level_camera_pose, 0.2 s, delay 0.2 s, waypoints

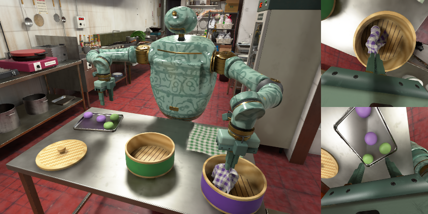R -286 408 961, 0 100 0, 45 0 89, 60. L 228 424 479, -5 100 2, 99 5 -9, 3. Base. Camera 554, 1 42 91, 100 -1 0
R428602490500600500545500589060 L557606370495600502599505491003 B500500500

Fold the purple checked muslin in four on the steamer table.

R428602490500600498545502589060 L563614369491600502599509491005
